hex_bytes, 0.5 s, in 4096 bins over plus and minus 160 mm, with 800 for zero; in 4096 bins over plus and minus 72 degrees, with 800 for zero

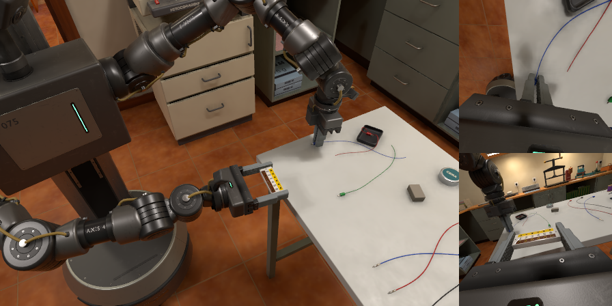R 62 588 467, 95 5 30, 30 -1 -95, 80. L 206 658 658, -4 100 -1, 22 0 -98, 7. Camera 672, -5 72 69, 100 7 0

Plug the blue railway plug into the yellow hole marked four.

8008008008008008005DE7F67FE6F6800800800FFF
